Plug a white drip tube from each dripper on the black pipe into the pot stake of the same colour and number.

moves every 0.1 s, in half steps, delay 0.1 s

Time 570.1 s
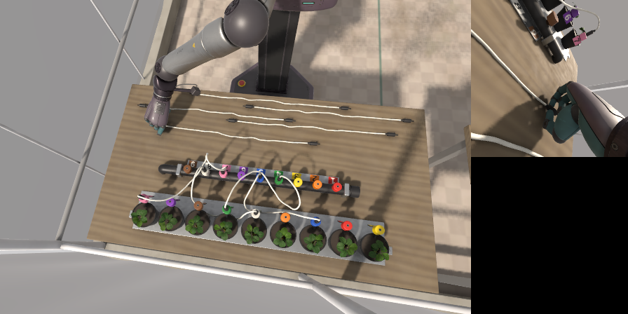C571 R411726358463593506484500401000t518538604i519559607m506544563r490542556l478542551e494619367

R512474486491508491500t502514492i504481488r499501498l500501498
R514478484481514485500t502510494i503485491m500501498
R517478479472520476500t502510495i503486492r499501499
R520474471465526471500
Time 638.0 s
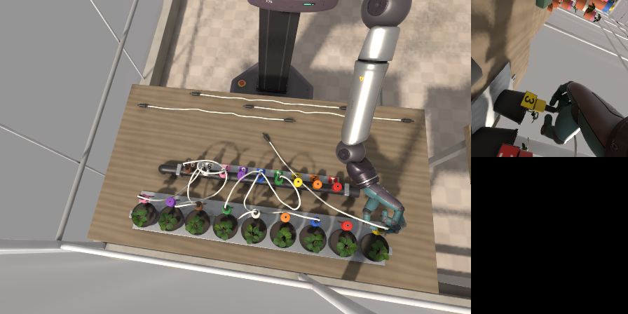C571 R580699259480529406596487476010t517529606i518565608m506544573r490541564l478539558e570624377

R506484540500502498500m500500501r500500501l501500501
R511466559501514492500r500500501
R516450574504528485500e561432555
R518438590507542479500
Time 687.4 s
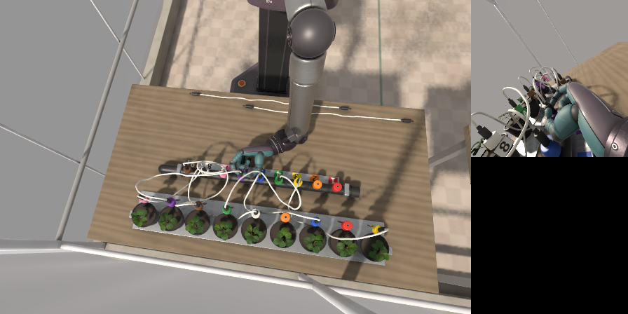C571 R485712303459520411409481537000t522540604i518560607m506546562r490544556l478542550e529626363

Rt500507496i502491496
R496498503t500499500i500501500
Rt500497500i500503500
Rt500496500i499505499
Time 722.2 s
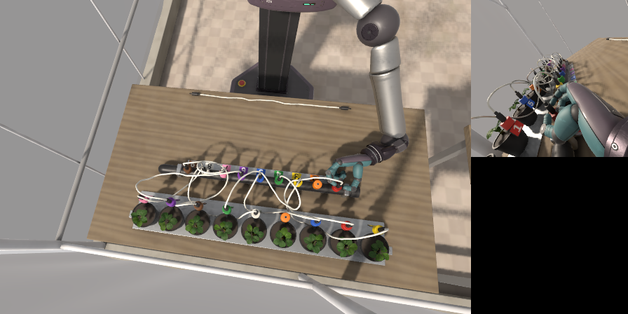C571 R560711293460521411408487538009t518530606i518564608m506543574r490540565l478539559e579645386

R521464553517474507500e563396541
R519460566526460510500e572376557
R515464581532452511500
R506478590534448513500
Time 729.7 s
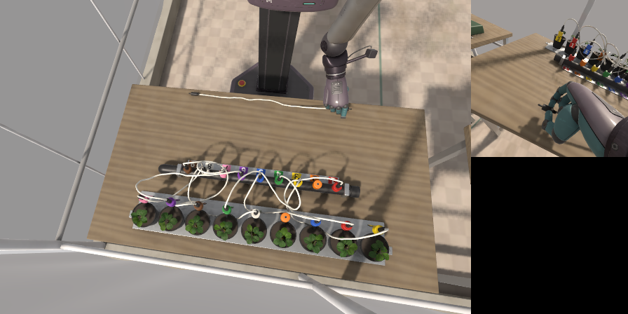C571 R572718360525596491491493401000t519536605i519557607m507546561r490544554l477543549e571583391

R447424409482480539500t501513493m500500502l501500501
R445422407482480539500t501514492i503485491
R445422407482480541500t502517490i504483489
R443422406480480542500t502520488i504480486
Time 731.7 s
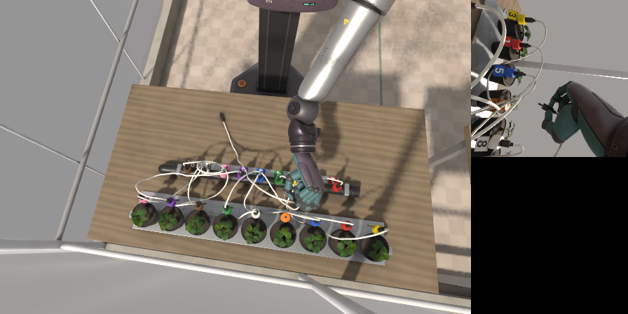C571 R515679269444544430573486433000t519537605i519557607m507546563r490543555l478542550e566603378

R497582492485484531500
R510572511489490520500
R512548512494494511500t503524483i506476480
R506526509t502522485i505477484m500500498r500501499l500501499
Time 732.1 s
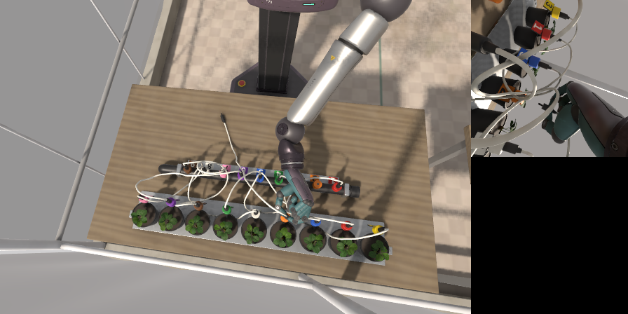C571 R515691268444530423580493440000t519537605i519557607m507546563r490543555l478542550e568620376

Rt501519488i504480488r500501498
Rt500515492i503484491
Rt501514492i503484491r499500500l500499500
hold
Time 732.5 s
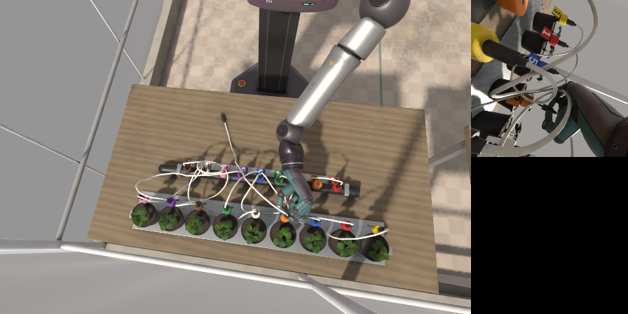C571 R516692268445530422580493440000t518536606i519557608m507546561r490544554l478543549e568621376

Rm500500501r500500501l501499501
hold
hold
hold
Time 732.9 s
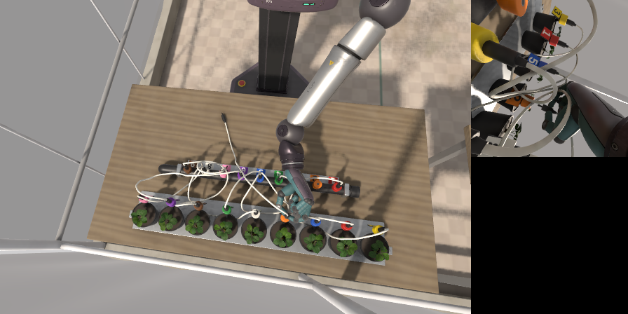C571 R516692268445530422580493440000t518536606i519557608m507546561r490544555l478542550e568621376

hold
hold
hold
hold
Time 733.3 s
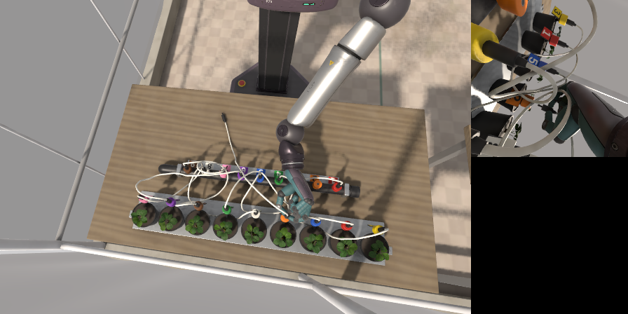C571 R516692268445530422580493440000t518536606i519557608m507546562r490544555l478542550e568621376

hold
hold
hold
hold
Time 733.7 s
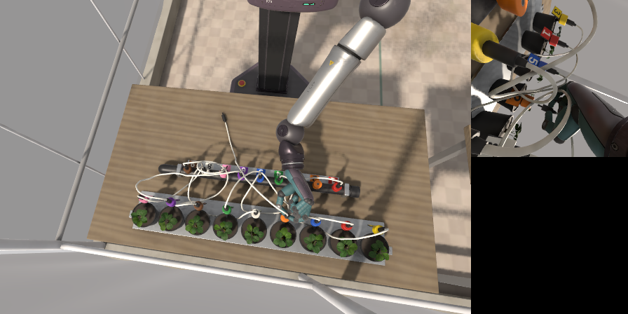C571 R516692268445530422580493440000t518536606i519557608m507546562r490544555l478542550e568621376

hold
hold
hold
hold
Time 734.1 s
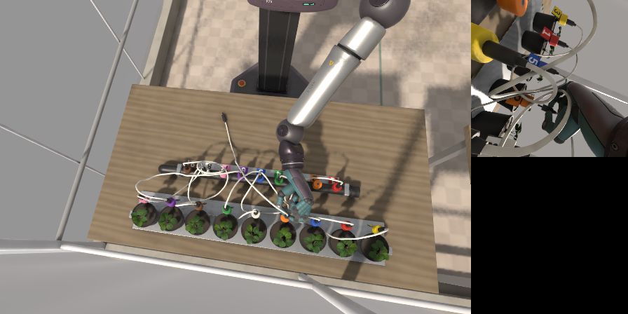C571 R516692268445530422580493440000t518536606i519557608m507546562r490544555l478542550e568621376

R498506502498500502500
R499514504496500503500
R499518504
R499516504
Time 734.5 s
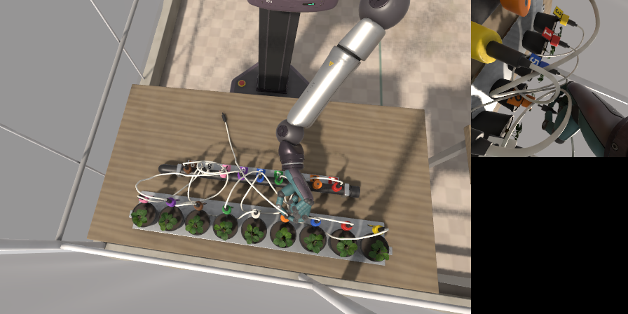C571 R516694269444529422580493440000t518536606i519557608m507546562r490544555l478542550e568624376

R498512502
R498512502
R498510502
R498512502t502518489i503481488m500499501r500499500l500500501
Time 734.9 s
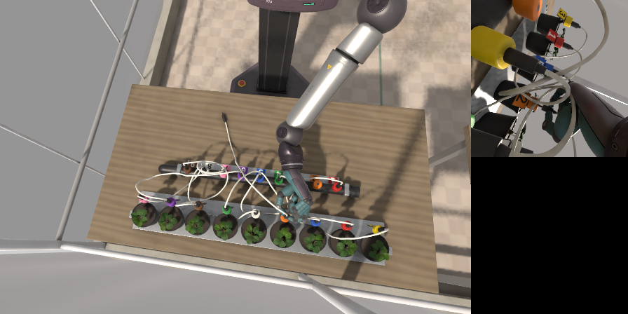C571 R516696269444528422580493440000t518536606i519557608m507546562r490544555l478542550e568625375

Rt503521486i504479485
Rt504524484i505477483m500500501
Rt505526481i505474480
Rt506528478i507472477
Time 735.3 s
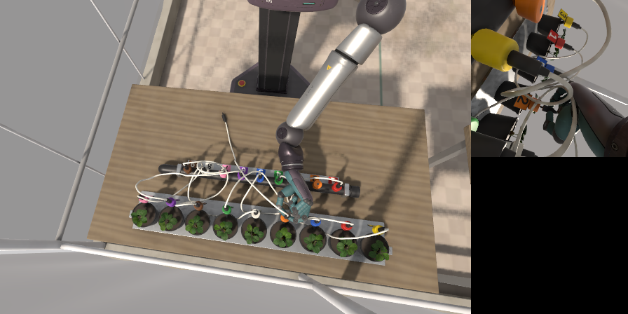C571 R516697269444528422580493441000t516537606i518557608m507545563r490543556l478542551e568626375

Rt506529477i507472476
hold
R496508503498500498500t507529477
R495510505495500497500
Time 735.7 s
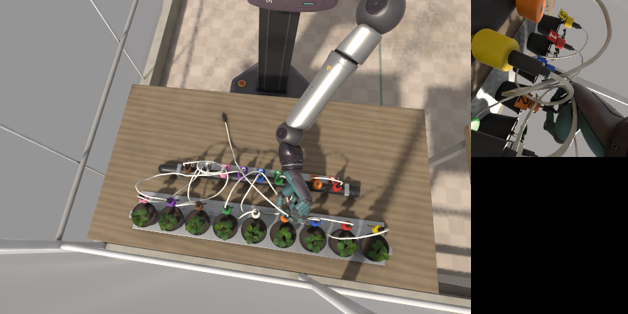C571 R516697269444528422580493441000t516537606i518558608m507545563r490543556l478542551e568626375

R495516505493500493500
R493522507493498491500
R493528505494488491500
R491530506494474491500i507470475
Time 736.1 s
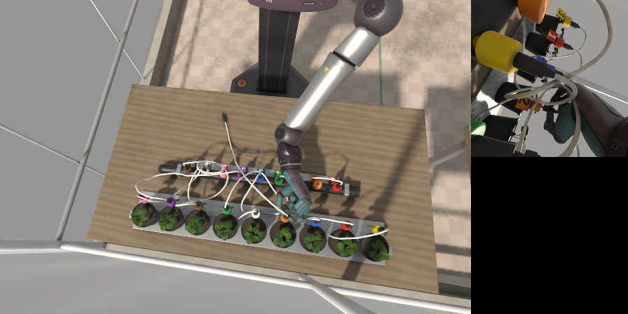C571 R516697269446527420580487442000t515538605i518558608m507545563r490543556l478542551e566628374

R491532506497462494500
R489530506499456496500
R491530506502454498500e440552477
R491528506502456500500
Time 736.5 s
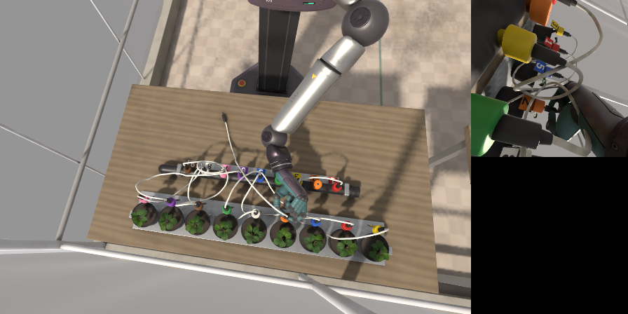C571 R516699268466527410590482460000t512539605i518559608m507545563r490543556l478542551e557633370

R491528506502468500500
hold
hold
R493518505500498502500
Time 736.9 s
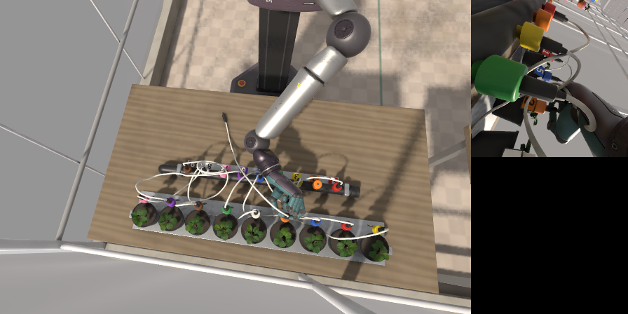C571 R516700268482527406595482476000t510540604i519559608m507545563r490543556l478542551e552637369

hold
hold
hold
hold
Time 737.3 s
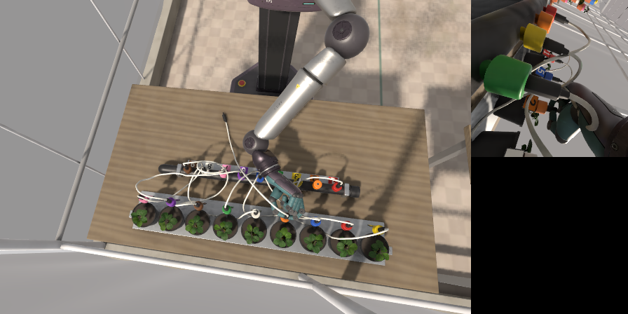C571 R516700268482527405596482477000t510540604i519559608m507545563r490543556l478542551e552637369

hold
R495510505
R497504505
R498498502
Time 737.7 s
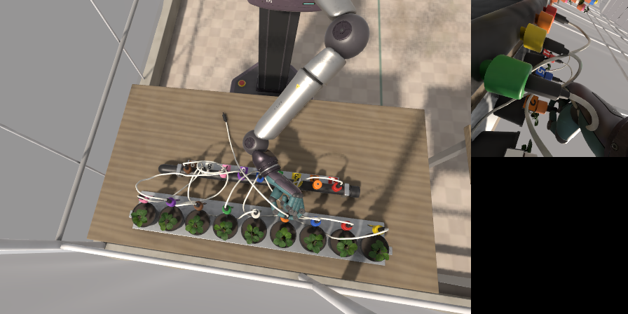C571 R516700268482527405596482477000t511540604i519559608m507545563r490543556l478542551e552637369

R498494502
R498494502
hold
Rt510525480i507470477
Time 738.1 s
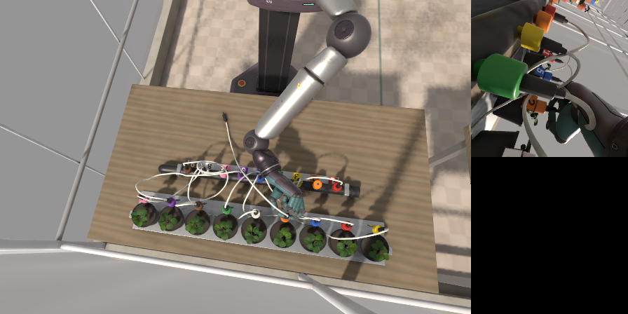C571 R516700268482528406596483476000t512540605i519559608m507545563r490543556l478542551e553636369

Rt509522484i506473481m500500499r500501499l500500499
Rt508519487i505476485m500501497r500501498l500501498
Rt507516490i504479488m500501498
Rt508519487i505477485r499500500l501500500
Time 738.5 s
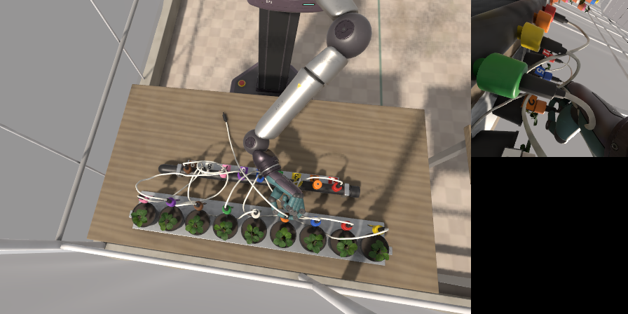C571 R517699268482528406596483477000t513538605i518558608m507546561r490544554l477543550e553636369

Rt507521485i505477483m500499501l500499501
Rt507515490i504483488m500498504r500499503l500500502
Rt505503498i501496496m500498507r501496505l501498506
Rt505493501i499506499m500499511r501497510
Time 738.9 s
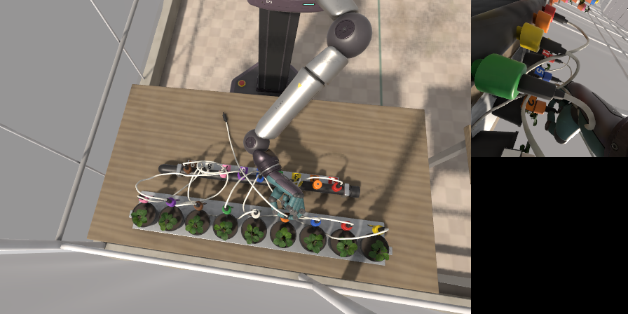C571 R517699268482527406596483477000t513537605i518557608m507545563r490543556l477542551e553636369

Rt504492502i499508500m500501508l501498507
Rt503492502i499508500m500500506
Rt502495501i500504500l501499503
R500500502t501497500i500501500r500500501l500500501
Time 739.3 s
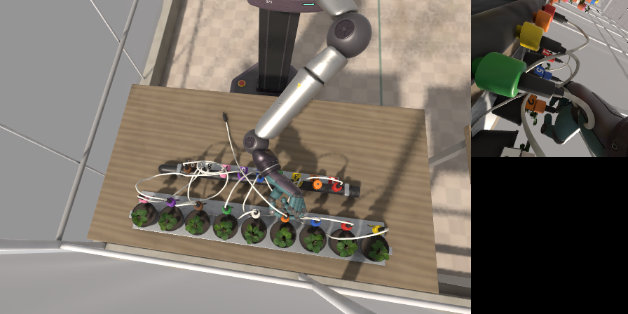C571 R516699268482528406596483476011t518529607i518565608m507544573r490540565l478540558e553636369

Ri500499500l500500501
hold
R499496504t500501499i500499500
R501486518
R503470534500502498500t499502499
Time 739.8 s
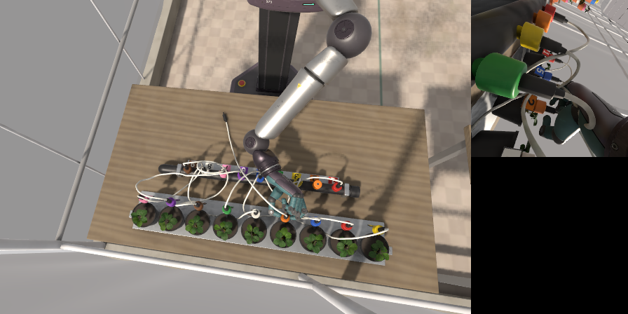C571 R516699268482528406596483477012t519527606i518565608m507544574r491540566l478540560e554636369

R507446543501516492500
R507428547503532483500t499501500
R511418559504548475500e586396545
R512420577506558471500
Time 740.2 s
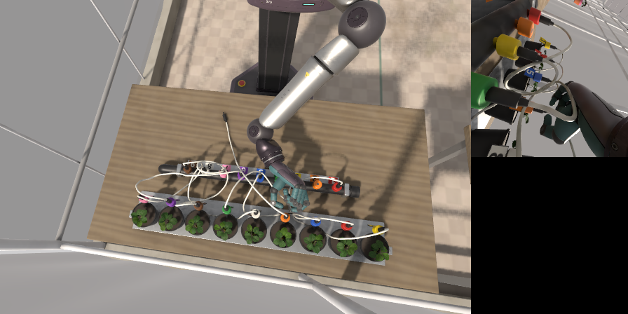C571 R517690275473530408591477466010t518529606i518565608m507544574r491540566l478540560e564623373

R515434597505564469500
R516448613507566467500
R515458621507566467500
R513462623507564467500
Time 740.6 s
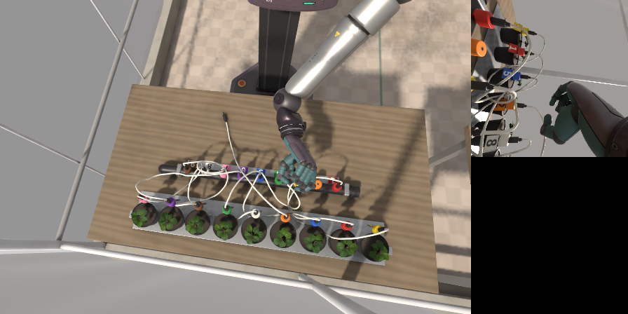C571 R519679292448540424567464435010t518529606i518565608m507544574r491540566l478540560e578602387

R505466623507564468500e555408607
R494472618507566468500
R469486610507566468500
R443502600507564468500
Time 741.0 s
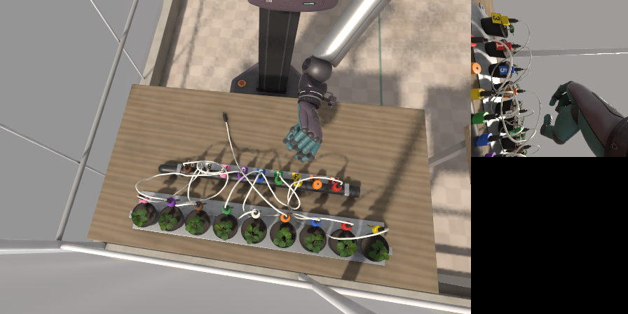C571 R519674314433555449530457415010t517529606i518565608m507544574r491540566l478540560e586588404

R421524589506556471500
R413540579504550475500
R418548568504552475500
R426550556506558473500
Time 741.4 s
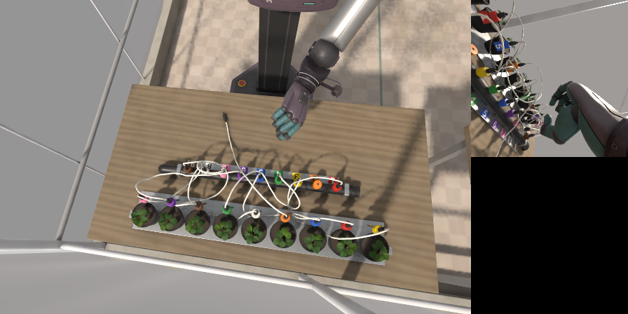C571 R507679330431568474494458409010t517529606i518565608m507544574r491540566l478540560e584586403

R433552553507562468500
R433556553507564468500
R428564558507564467500
R423570561507564467500
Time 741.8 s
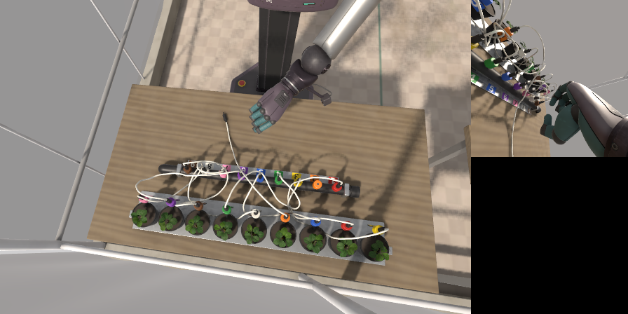C571 R495689340440580501454466418010t517529606i518565608m507544574r491540566l478540560e579587396

R417572566507564467500
R415574566507564468500
R416574568505564469500
R420574567505562469500
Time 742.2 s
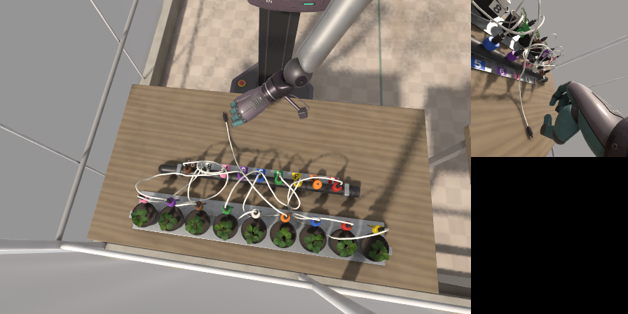C571 R480704353464590526418484445010t517529606i518565608m507544574r491540566l478540560e557585381

R431568562504554471500
R444560555504544477500e380514460
R462550544503530483500e421520472
R479540534502520489500
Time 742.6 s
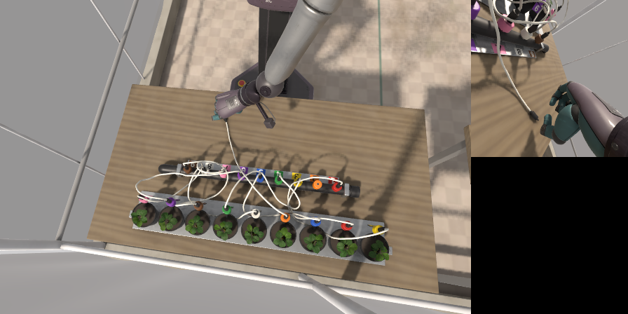C571 R471715362485593535405497468010t517529606i518565608m507544574r491540566l478540560e535587373

R491524522
hold
hold
hold
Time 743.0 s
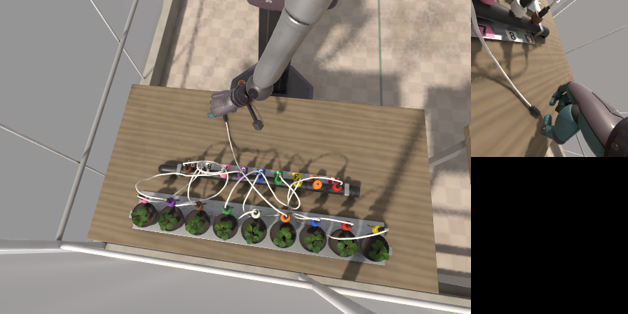C571 R470719365490593536403500474010t517529606i518565608m507544574r491540566l478540560e533589371

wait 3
R500514500
R502530500
R502540500500498500500
R502540500
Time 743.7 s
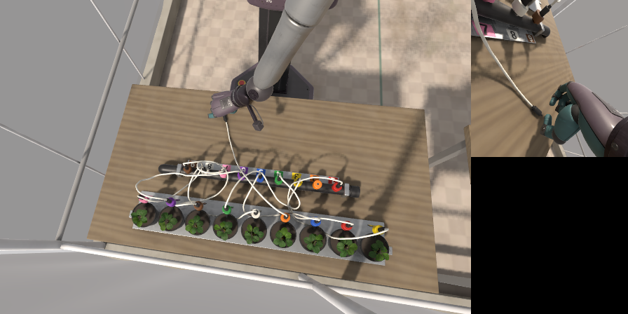C571 R470722365490593536403500474010t517529606i518565608m507544574r491540566l478540560e533592370

R500534500
R500530500
R498526502
R498522502
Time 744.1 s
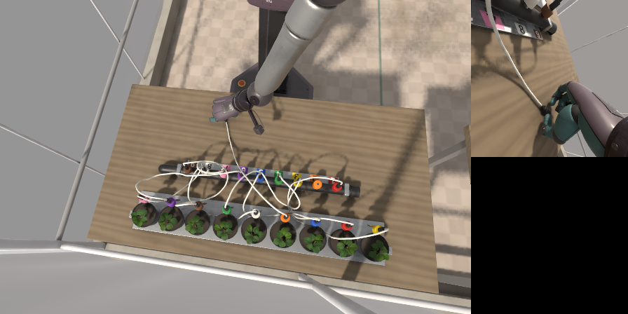C571 R470728365490593536404500473010t517529606i518565608m507544574r491540566l478540560e534598368

R498514502
hold
hold
hold
